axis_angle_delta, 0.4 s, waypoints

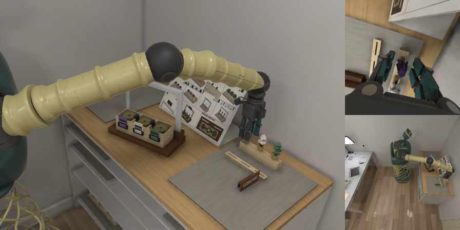R 930 -519 99, 0 0 -100, 100 0 0, 48. Base. Camera -118 -1201 915, 57 63 -53, 76 -65 4

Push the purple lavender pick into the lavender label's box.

position: -0.1 0.0 0.1; rotation: 0.02 -1.00 0.02 0.1; gripper: 2.0
base: 0.0 0.0 0.0
